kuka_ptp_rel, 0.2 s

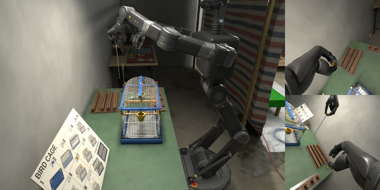R joints 83 75 -66 105 104 -50 -12, 492 -289 375, 26 22 -94, 72 60 35, 17, tips 15 31 124, 24 63 125, 7 63 125, -10 41 65, -21 39 60. L joints 109 11 -81 54 88 -73 17, 616 3 462, 1 -2 -100, -87 49 -2, 7, tips 14 -33 124, 25 -54 126, 7 -56 125, -10 -43 56, -22 -42 51. Torso joints 379. Base. Camera 443 1301 752, 1 -90 -44, -100 0 -2

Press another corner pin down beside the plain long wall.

R: PTP_REL {A1 -0.10, A2 0.03, A3 0.00, A4 -0.08, A5 0.10, A6 0.06, A7 -0.17}
R: GRIP(17.0)
L: PTP_REL {A1 -0.41, A2 7.01, A3 0.75, A4 4.96, A5 1.00, A6 -0.66, A7 -1.41}
L: GRIP(0.0)
